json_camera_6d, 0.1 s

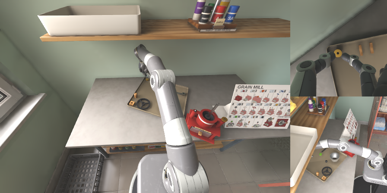R 20 -203 1012, 18 46 87, 81 44 -40, 16, tips 0 -21 176, 30 124 157, 0 18 178, -30 124 157. Base. Camera 1502, 0 -68 -73
{"arm": {"position": [0.020, -0.203, 1.012], "rotation": [0.564, -0.773, 0.291, 0.805, 0.436, -0.402], "gripper": 0.016, "thumb": [0.000, -0.021, 0.176], "index": [0.030, 0.124, 0.157], "middle": [0.000, 0.018, 0.178], "ring": [-0.030, 0.124, 0.157]}, "base": [0.000, 0.000, 0.000]}

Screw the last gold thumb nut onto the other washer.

{"arm": {"position": [0.022, -0.196, 1.021], "rotation": [0.569, -0.770, 0.289, 0.801, 0.439, -0.407], "gripper": 0.016, "thumb": [0.000, -0.021, 0.176], "index": [0.030, 0.125, 0.157], "middle": [0.000, 0.018, 0.178], "ring": [-0.030, 0.124, 0.157]}, "base": [0.000, 0.000, 0.000]}
